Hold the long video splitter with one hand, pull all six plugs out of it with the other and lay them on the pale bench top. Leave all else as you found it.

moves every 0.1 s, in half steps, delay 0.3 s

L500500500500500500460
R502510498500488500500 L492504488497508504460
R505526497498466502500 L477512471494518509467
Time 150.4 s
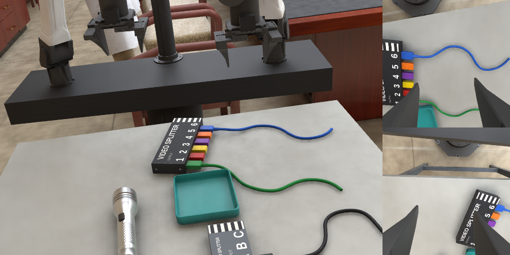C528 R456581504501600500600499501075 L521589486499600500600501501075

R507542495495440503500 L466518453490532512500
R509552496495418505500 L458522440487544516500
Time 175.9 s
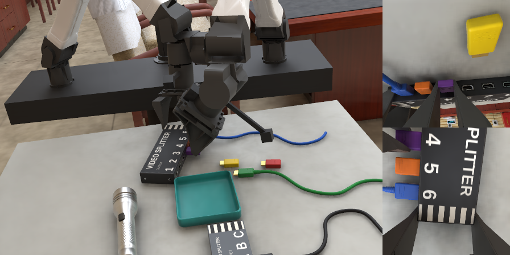C528 R482628489498598481402503521070 L491627462437576516479503402019

R460584562535486520500 L545452510508520548500
R446602576542488524500 L542488491500514535500
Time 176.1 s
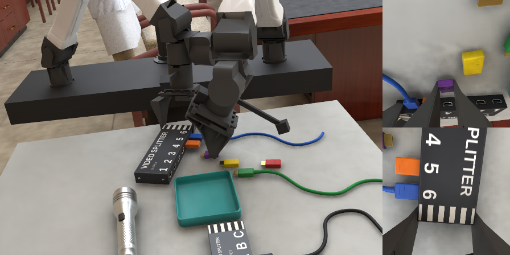C528 R480628489497598481404503528070 L509628457451587507489502401019

R441606581 L552532481497506516500
L545550486
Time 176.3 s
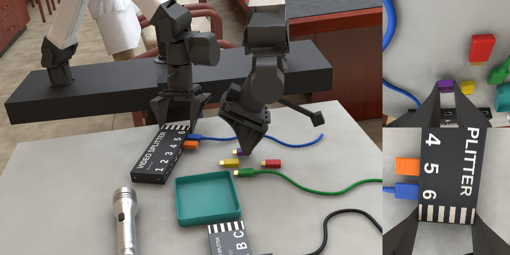C528 R482627488498598480404504526070 L517623459441579513484505401019

L529546497502500502500
R440604577544490526500 L514536502504500503500
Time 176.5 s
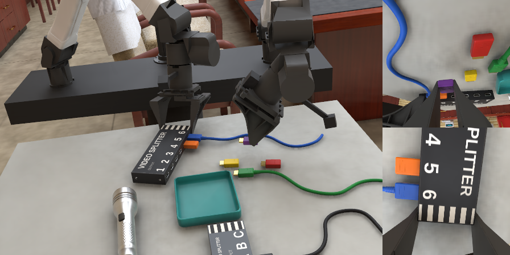C528 R482627489499598480403504526070 L521623458434574515480502402019

L508524501
R443604579 L506524503
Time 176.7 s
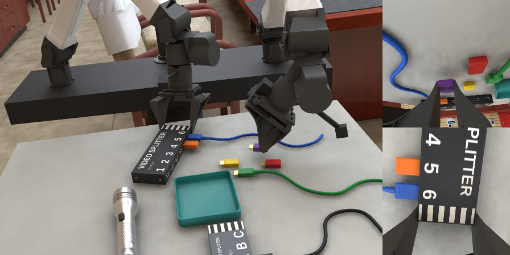C528 R482627489499598480403504526070 L525627457434573515480502402019

hold
hold
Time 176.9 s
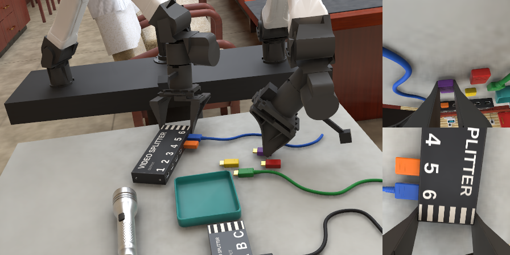C528 R482627488499598480403504526070 L526628457433572515480502402019

L506526503502500498510
L506524503502500498508
hold
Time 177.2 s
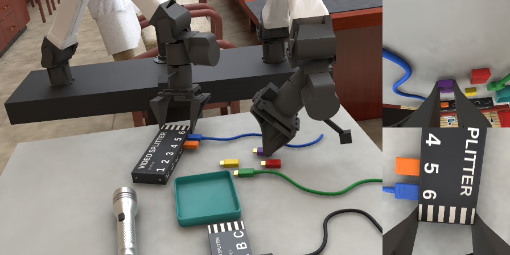C528 R482627489499598480403504526070 L526628457432572515480502402019

hold
L503506509
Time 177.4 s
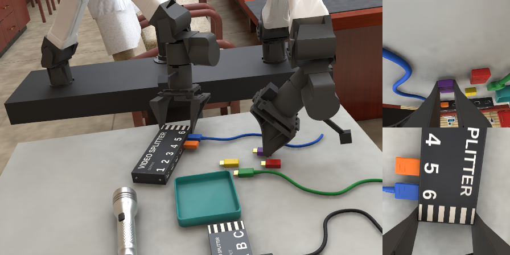C528 R482627489499598480403504526070 L525628456432572514480500402027

L493468507500502498500
L480446509497502495500
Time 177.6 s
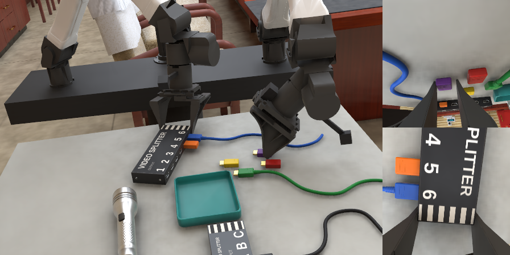C528 R482627489499598480403504526070 L525628456432572514480500402027

L459440511494504491500
L432448518492506490500
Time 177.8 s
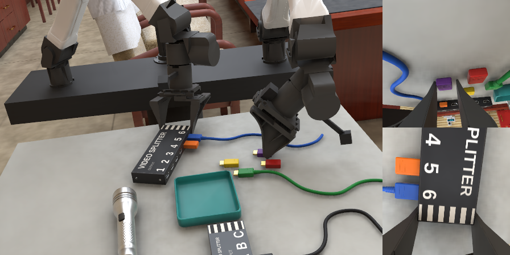C528 R482627489499598480403504526070 L525627457432572516480502402027

L412464527494506491500
L403480533497504493500
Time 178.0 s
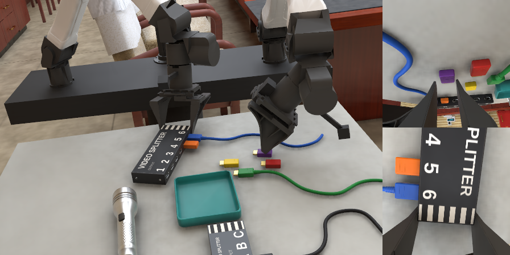C528 R482627489499598480403504526070 L522623458434573515479502402027

L400490537499504492500
L408498536499504492500
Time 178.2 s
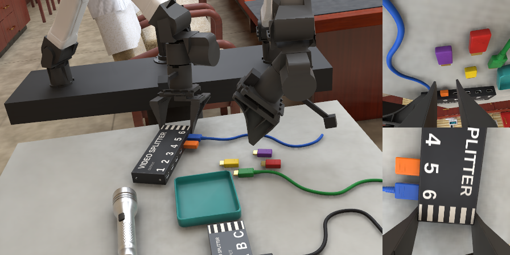C528 R482627489499598480403504526070 L514619460436575515477500403027

L419502532499504494500
L438508528501504496500
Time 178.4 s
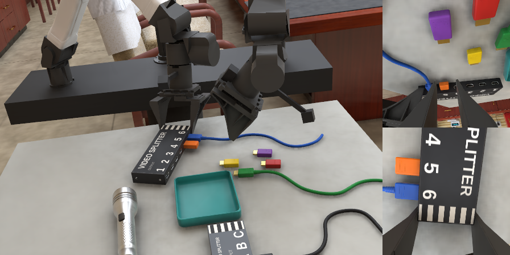C528 R482627489499598480403504526070 L504618464437576516476500403027

L457514523503502494500
L474516518
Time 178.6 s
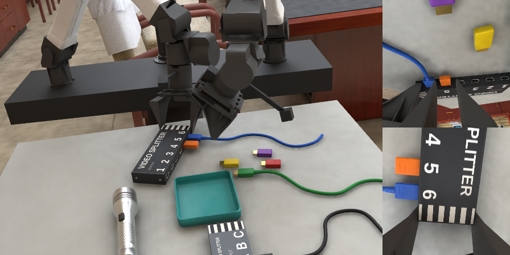C528 R482627489499598480403504526070 L496619467439577518474502403027

L488516510
hold
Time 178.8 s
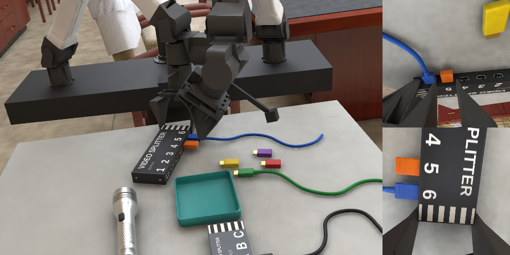C528 R482627489499598480403504526070 L492620469440578519473503404027

hold
hold
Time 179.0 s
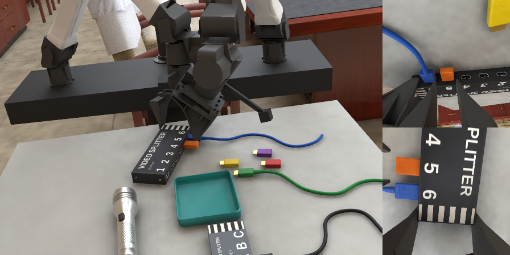C528 R482627489499598480403504526070 L490621470440578519473503404027

R436604576542496526500 L500518502504500499500
R429604577542502524500 L496528501504498501500
R429604577542504524500 L485536503504500501500
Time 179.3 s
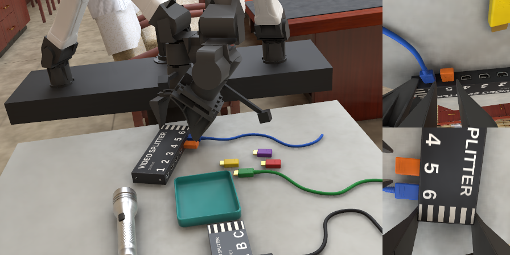C528 R482627489499598480403504526070 L490621469440578519473502404027

L479536506504502501500
L482532511
